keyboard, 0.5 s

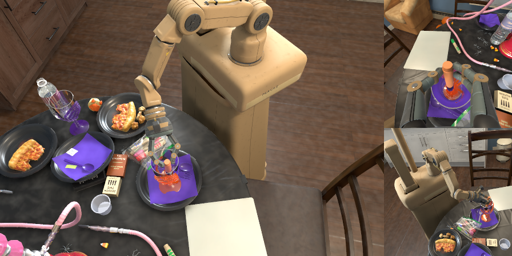R -93 721 371, 22 57 -79, -97 2 -26, 15, tips 0 -15 122, 10 15 123, -10 15 123. Camera 923, -2 83 56, 100 3 0

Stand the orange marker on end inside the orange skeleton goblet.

> a1 f8 x15 thumb 0 -2 0 index 0 1 0 middle 0 1 0
